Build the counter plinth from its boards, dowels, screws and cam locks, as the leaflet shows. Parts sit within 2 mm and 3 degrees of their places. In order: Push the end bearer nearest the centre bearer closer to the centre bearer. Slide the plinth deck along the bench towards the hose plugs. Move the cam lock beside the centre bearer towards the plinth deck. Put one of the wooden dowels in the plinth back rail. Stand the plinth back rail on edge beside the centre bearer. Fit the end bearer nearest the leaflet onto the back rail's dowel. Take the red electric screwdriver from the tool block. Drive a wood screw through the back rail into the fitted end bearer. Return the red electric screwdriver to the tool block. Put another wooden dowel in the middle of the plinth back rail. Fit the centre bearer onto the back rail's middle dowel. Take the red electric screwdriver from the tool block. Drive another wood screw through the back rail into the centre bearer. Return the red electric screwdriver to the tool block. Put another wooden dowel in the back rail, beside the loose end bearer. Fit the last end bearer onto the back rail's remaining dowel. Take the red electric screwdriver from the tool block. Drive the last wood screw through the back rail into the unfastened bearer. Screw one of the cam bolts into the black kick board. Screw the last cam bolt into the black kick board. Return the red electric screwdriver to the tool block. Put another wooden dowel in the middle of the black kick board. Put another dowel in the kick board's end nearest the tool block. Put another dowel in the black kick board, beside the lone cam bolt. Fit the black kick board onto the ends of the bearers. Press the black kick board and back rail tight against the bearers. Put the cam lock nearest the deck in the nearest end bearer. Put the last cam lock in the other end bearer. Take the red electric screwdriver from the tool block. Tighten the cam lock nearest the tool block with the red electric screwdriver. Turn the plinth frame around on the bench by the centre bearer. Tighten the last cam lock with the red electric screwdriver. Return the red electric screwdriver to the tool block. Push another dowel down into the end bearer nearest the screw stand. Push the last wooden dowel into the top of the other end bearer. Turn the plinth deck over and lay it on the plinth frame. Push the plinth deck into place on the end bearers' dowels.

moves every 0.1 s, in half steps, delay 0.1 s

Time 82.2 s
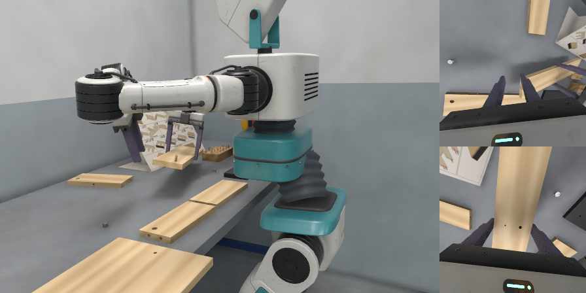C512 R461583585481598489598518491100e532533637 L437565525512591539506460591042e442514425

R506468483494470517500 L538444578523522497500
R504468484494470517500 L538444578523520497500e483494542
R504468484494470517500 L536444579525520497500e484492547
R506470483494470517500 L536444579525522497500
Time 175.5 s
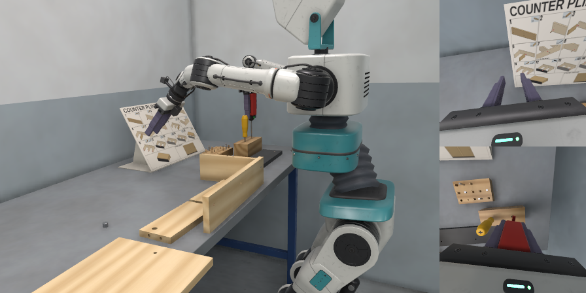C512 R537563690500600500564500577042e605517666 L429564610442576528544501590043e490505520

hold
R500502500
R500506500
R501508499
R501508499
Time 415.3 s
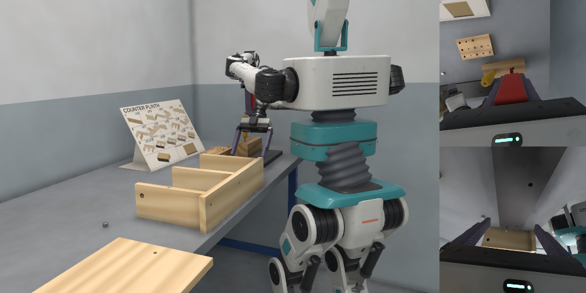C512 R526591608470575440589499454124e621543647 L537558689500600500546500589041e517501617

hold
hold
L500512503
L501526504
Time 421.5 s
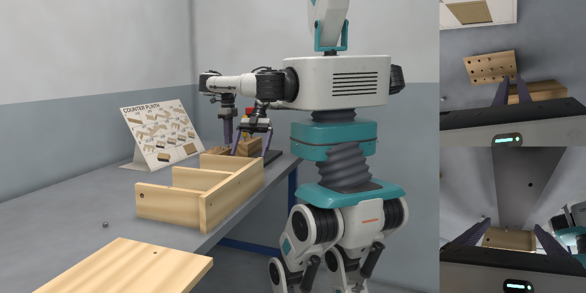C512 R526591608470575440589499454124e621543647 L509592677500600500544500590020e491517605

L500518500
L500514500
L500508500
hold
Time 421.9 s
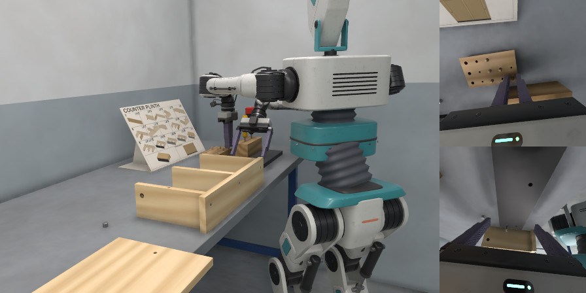C512 R526591608470575440589499454124e621543647 L509596677500600500544500590020e491518605

hold
L500500500500500500480
hold
hold
hold
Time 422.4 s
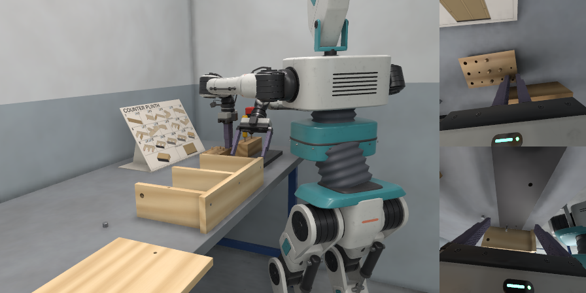C512 R526591608470575440589499454124e621543647 L509596677500600500544500590007e491519605

hold
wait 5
R541486516507502496500 L500486500
R582470534513504493500 L500470500
R596464543514506492500 L501454501
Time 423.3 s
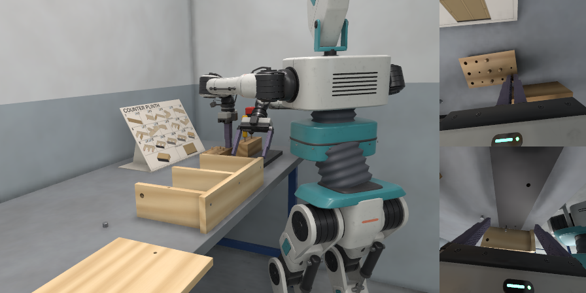C512 R532589611471577444588499453124e629540652 L508594677500600500544500590006e490517605

R596464543514506489500 L500444500500502500500
R597464541513506487500 L499430499500506500500
R597464541514506489500 L501418496500514500500
R597464541514504489500 L504424473500524500500
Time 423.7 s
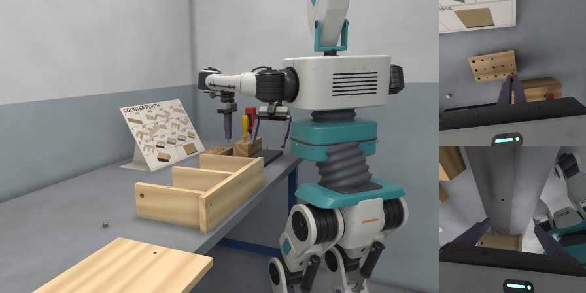C512 R553581620474585454586498449124e647532658 L508580677500600500547500588006e490510604

R597464541514504489500 L504440445499530499500
R595464541513504487500 L505468419499532499500
R595464541513506487500 L507490405497530500500e445488436
R597464541514506489500 L509500398497530500500
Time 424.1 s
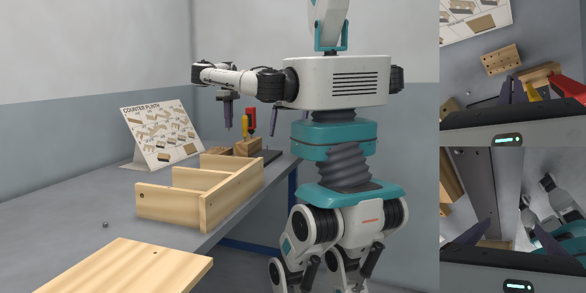C512 R571574628478590463584498446124e659526659 L510570666500600501563499577006e482507596

R599464543514504489500 L513502397497530500500
R597464541514504489500 L526502401499532499500
R597464541514506489500 L541502408499534499500
R597464544514506489500 L565502424497534500500
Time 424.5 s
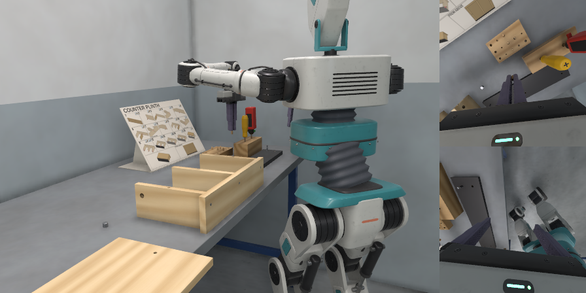C512 R595565639485596476581498441124e680517655 L514570642500600501582499558006e471506579

R597462544513506487500e567466471 L584502442497534500500
R597462541513506487500 L595506462497532500500e521490538
R597462541514506489500 L593514472499532499500e531488548
R597464541514504489500 L575540479499534499500e527510544
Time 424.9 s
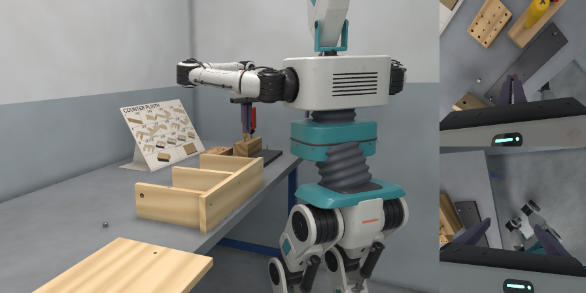C512 R613558647490598485578498437124e692512650 L530570631499600500592500538006e473505583

R595464541514506489500 L551568486499534499500e520530534
R593462543514506489500e553480456 L525590494500532497500
R589466539514506489500e544482459 L508592500501528499500
R556478523e524492476 L500558500501516499500
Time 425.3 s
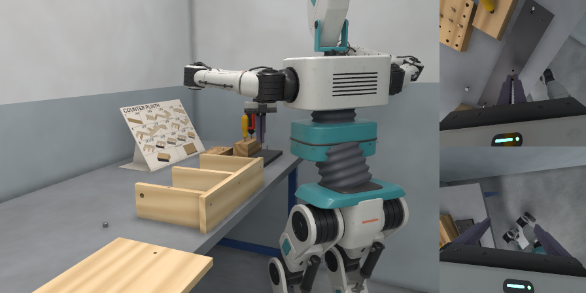C512 R637549658498600498575500433124e707508639 L542587628500600499599500511006e478513591

Re507498493 L500518500500506500500
hold
L499500501500500500500
R500500500
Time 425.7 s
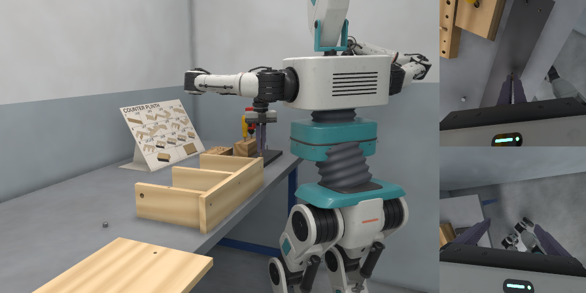C512 R642547660500600500574500433124e708507638 L542591628500600500600500506006e478514591

hold
hold
R499500501
R497500503
hold
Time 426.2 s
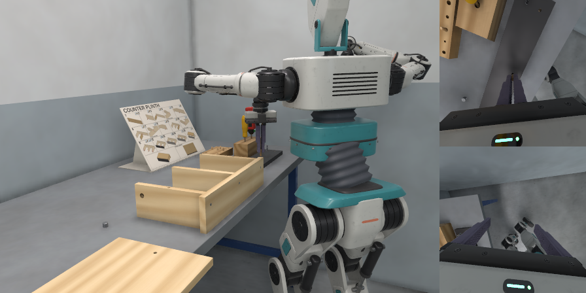C512 R642547660500600500574500433124e708507638 L542591628500600500600500506006e478514591

hold
hold
L499512499
L499524499
L500522500
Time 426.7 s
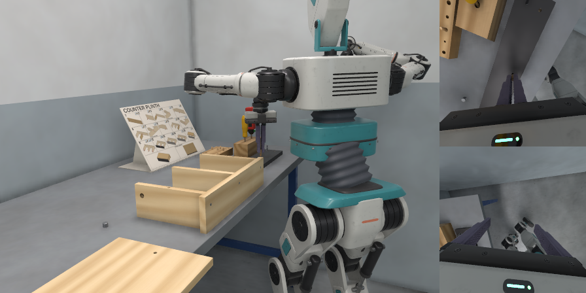C512 R641547660500600500574500433124e708507638 L542592628500600500600500506006e478514591

L500514500
L500508500
hold
L500500500
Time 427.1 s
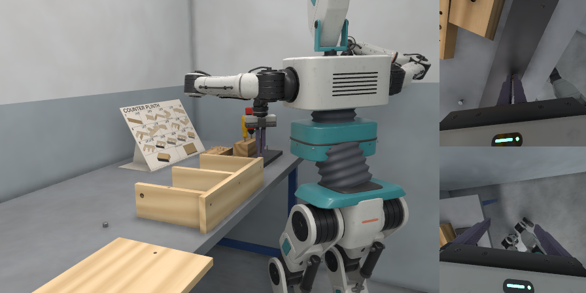C512 R641547660500600500574500433124e708507638 L542596628500600500600500506006e478516591

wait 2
L500504500
L500508500
L500510500
L500510500
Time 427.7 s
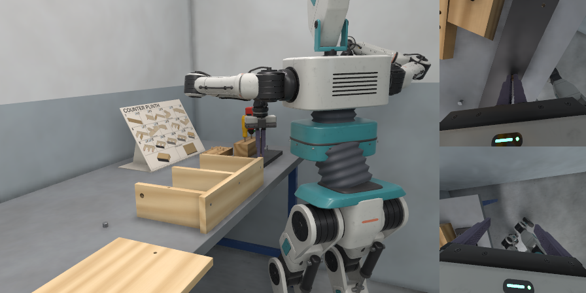C512 R641547660500600500574500433124e708507638 L542597628500600500600500506006e478517591

hold
L500504500
hold
hold
L500508500
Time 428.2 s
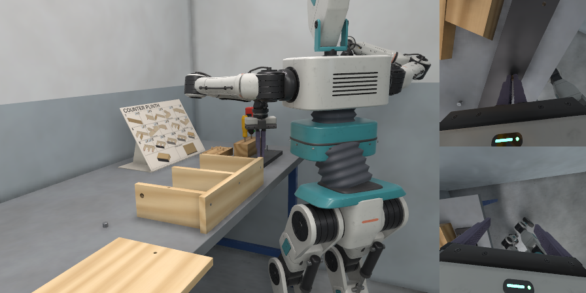C512 R641547660500600500574500433124e708507638 L542598628500600500600500506006e478517591

L500512500
L500516500
L500518500
L500520500500500500500
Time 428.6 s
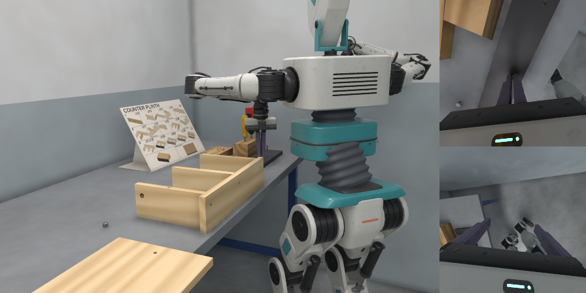C512 R642547660500600500574500433124e708507638 L542599628500600500600500506006e478518591

L500520500
L500512500
L500504500500500500514
L499500501
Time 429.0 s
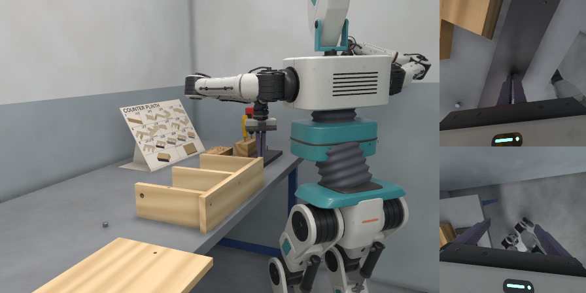C512 R642547660500600500574500433124e708507638 L542600628500600500600500506006e478518592

hold
hold
hold
hold
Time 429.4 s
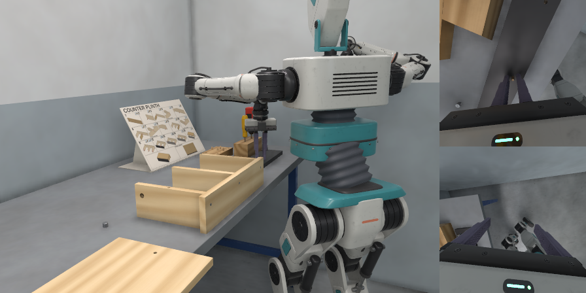C512 R641547660500600500574500433124e708507638 L542600628500600500600500506020e478518591

L503498500
L503486500
L500474500
L499470501
L499472499
